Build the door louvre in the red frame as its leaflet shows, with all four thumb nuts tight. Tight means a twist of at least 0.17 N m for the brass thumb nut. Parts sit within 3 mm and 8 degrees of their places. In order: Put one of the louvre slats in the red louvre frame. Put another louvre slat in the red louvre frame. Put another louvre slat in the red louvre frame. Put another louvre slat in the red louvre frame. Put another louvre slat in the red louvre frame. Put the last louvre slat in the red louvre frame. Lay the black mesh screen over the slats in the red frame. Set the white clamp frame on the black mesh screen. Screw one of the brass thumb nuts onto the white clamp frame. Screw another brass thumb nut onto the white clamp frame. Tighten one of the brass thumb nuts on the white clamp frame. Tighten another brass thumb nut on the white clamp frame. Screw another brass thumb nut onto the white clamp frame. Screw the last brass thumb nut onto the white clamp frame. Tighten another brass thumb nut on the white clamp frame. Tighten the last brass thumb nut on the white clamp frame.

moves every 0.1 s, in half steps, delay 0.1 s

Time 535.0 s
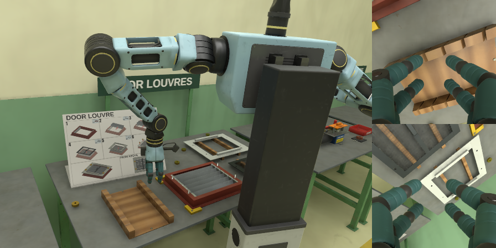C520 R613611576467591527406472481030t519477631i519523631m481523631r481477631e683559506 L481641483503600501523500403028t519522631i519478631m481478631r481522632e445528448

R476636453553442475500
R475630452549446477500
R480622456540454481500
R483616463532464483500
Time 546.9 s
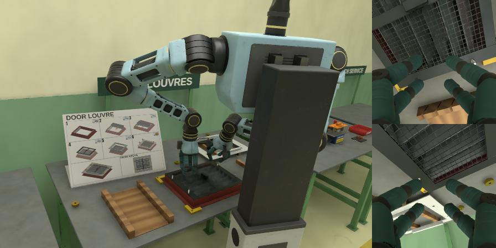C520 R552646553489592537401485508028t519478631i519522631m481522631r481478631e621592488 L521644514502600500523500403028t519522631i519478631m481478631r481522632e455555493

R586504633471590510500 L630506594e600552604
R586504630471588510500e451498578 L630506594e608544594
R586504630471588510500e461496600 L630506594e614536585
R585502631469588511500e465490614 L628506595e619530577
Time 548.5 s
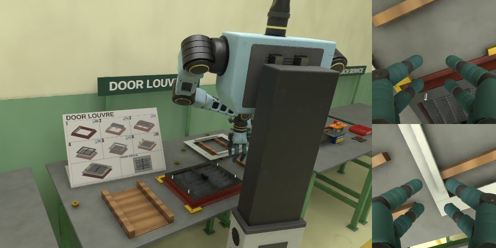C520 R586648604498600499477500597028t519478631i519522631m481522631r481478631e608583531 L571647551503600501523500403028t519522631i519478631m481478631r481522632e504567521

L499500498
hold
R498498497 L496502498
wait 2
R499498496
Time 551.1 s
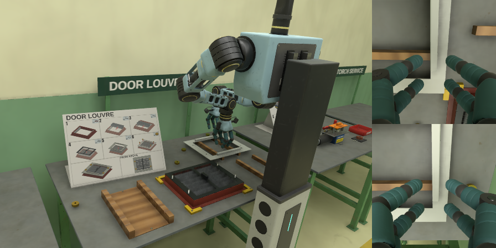C520 R553648642498600498442500581028t519478631i519522631m481522631r481478631e601583583 L559648588503600502558500419028t519522631i519478631m481478631r481522632e508567536

R500508500 L498508501
R501514497 L501516497
R498530494 L499532496
R498542497 L499546496
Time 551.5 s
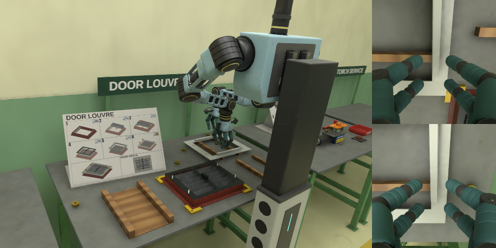C520 R553651643498600498442500581028t519478631i519522631m481522631r481478631e601583584 L559651589502600502558500419028t519522631i519478631m481478631r481522632e509568535

R497552499 L499554498
R498552501 L499554498
R498542501 L499544498500500500500
R501530497 L498532497
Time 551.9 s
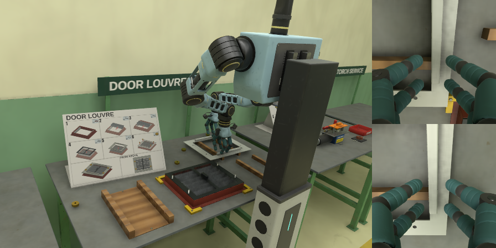C520 R553659643498600498442501581028t519478631i519522631m481522631r481478631e600581587 L559658589502600501558500419028t519522631i519478631m481478631r481522632e513571535

R501516497
hold
Rm500500501
Rt500505500i500495500m500496501r500506500 Lt500494500i500506500m500505500r500495500
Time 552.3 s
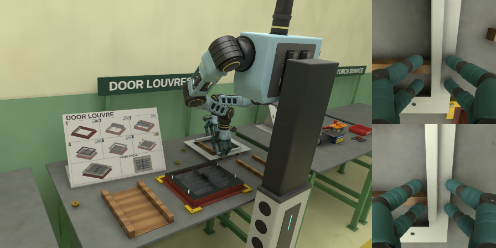C520 R553660643498600498442500581028t519478631i519522631m481522631r481478631e599580588 L559660589502600501558500419028t519522631i519478631m481478631r481522631e514571535

hold
Rt500505500i500495500m500495500r500506500 Lt500494500i500506500m500505500r500495500
Rt500505500i500495500m500494500r500506500 Lt500494500i500506500m500505500r500494500
Rt500505500i500495500m500499499r500503500 Lt500494500i500506500m500505500
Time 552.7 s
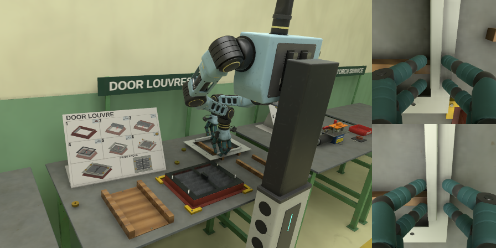C520 R553660643498600499442500581017t519484631i519517631m481521632r481484632e599580588 L559660589503600501558499419014t519515632i519485631m481484631r481519631e514571535

Rt499500500i500495500r500501499 Lt500499500i500506500m500505500r500495500
Ri500495500 Li500506500m500505500r500495500
Ri500495500 Li500501499m500505500r500495500
Rm500499500 Lt500500499i500500499m500502500r500497500
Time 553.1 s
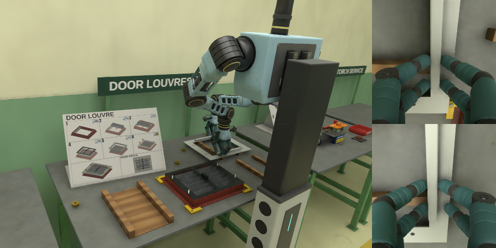C520 R553660643498600498442500581012t518484631i519511631m481521631r481484631e599580588 L559660589503600501558499419011t519516632i519488632m481489631r481515632e514571535

Rt501500500i500495500 Lt500491496i500511495m500508496r500490496
Rt501504498i500495498m500495498r500506498 Lt500485494i500521490m500517491r500481491
Rt500511496i500486494m500485495r500515494 Lt500481491i500527485m500524486r500474486
Rt500516493i500478488m500476490r500524489 Lt500482492i500526486r500475487
Rt500517492i500476486m500473488r500525487
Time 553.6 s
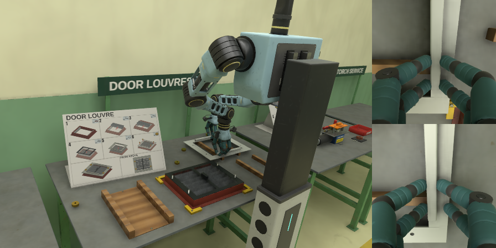C520 R553661643498600499442500581008t519486630i519509631m481521631r481485631e599581588 L559660589503600501558499419007t519513631i519490631m481490630r481513630e514571535

R502500496t500516493i500477487 Lr500476488
R502496496m500472488r500524488 L499496498
R502488496m500473488 L499490498
R502474496 L500476500
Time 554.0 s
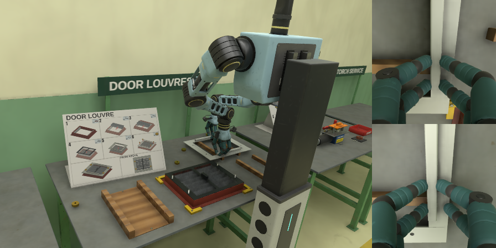C520 R553660643498600499442500582007t519486630i519509630m481521631r481486631e600581587 L559660589503600501558499419007t519514631i519491631m481490630r481513630e514571535

R501458497 L500460500
R501448494 L498450497
R501444490 L497446492e470478505
R497450481 L496450483
